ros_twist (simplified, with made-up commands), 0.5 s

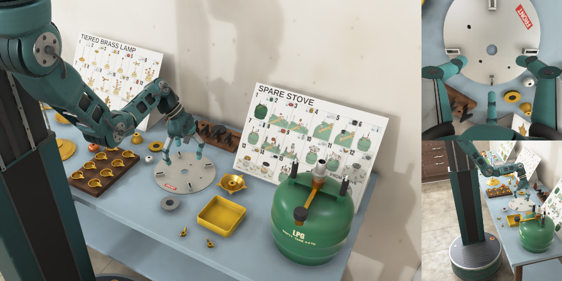R 105 448 58, 0 0 -100, -97 -26 0, 100, tips 0 -58 153, 50 29 153, -50 29 153. Base. Camera 717 -436 928, -39 69 -61, 87 49 0

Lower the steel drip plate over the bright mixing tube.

twist: {linear: {x: 0.000, y: 0.000, z: 0.000}, angular: {x: 0.00, y: 0.00, z: 0.00}}
gripper: {position: 0.084}
thumb: {thumb_x: 0.000, thumb_y: 0.000, thumb_z: 0.000}
index: {index_x: 0.000, index_y: 0.000, index_z: 0.000}
middle: {middle_x: 0.046, middle_y: -0.028, middle_z: 0.004}
cmd_vel: {linear: {x: 0.000, y: 0.000}, angular: {z: 0.000}}
